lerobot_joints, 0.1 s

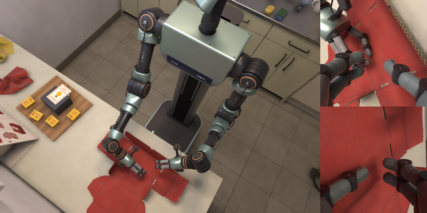R joints 29 -10 49 43 -76 -84, 550 35 26, 2 77 -64, 20 62 76, 19, tips 0 -15 143, 12 20 147, -12 20 147. L joints 1 3 107 43 -87 -35, 474 99 116, 28 -65 -71, -64 42 -64, 26, tips 0 23 146, 12 -21 147, -12 -21 147. Torso joints 783. Base. Camera 715 147 1244, -40 -17 -90, -53 84 8
{"right_j1.pos": 28.7, "right_j2.pos": -9.6, "right_j3.pos": 48.6, "right_j4.pos": 43.1, "right_j5.pos": -76.4, "right_j6.pos": -83.9, "right_grip.pos": 15, "right_thumb_x.pos": 0.0, "right_thumb_y.pos": -15.4, "right_thumb_z.pos": 142.6, "right_index_x.pos": 11.5, "right_index_y.pos": 20.5, "right_index_z.pos": 146.7, "right_middle_x.pos": -11.5, "right_middle_y.pos": 20.5, "right_middle_z.pos": 146.7, "left_j1.pos": 0.5, "left_j2.pos": 3.0, "left_j3.pos": 107.4, "left_j4.pos": 43.4, "left_j5.pos": -87.0, "left_j6.pos": -35.1, "left_grip.pos": 21, "left_thumb_x.pos": 0.0, "left_thumb_y.pos": 22.9, "left_thumb_z.pos": 146.0, "left_index_x.pos": 11.5, "left_index_y.pos": -20.5, "left_index_z.pos": 146.6, "left_middle_x.pos": -11.5, "left_middle_y.pos": -20.5, "left_middle_z.pos": 146.6, "t1.pos": 782.6, "forward.pos": 0.0, "left.pos": 0.0, "turn_left.pos": 0.0}

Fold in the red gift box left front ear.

{"right_j1.pos": 29.5, "right_j2.pos": -9.1, "right_j3.pos": 43.9, "right_j4.pos": 44.0, "right_j5.pos": -74.7, "right_j6.pos": -86.0, "right_grip.pos": 49, "right_thumb_x.pos": 0.0, "right_thumb_y.pos": -58.7, "right_thumb_z.pos": 146.8, "right_index_x.pos": 11.5, "right_index_y.pos": 20.0, "right_index_z.pos": 146.3, "right_middle_x.pos": -11.5, "right_middle_y.pos": 20.0, "right_middle_z.pos": 146.3, "left_j1.pos": -0.9, "left_j2.pos": 5.7, "left_j3.pos": 110.0, "left_j4.pos": 44.6, "left_j5.pos": -86.7, "left_j6.pos": -23.4, "left_grip.pos": 21, "left_thumb_x.pos": 0.0, "left_thumb_y.pos": 22.1, "left_thumb_z.pos": 145.1, "left_index_x.pos": 11.5, "left_index_y.pos": -20.0, "left_index_z.pos": 146.6, "left_middle_x.pos": -11.5, "left_middle_y.pos": -20.0, "left_middle_z.pos": 146.6, "t1.pos": 781.3, "forward.pos": -0.2, "left.pos": -0.1, "turn_left.pos": 0.0}
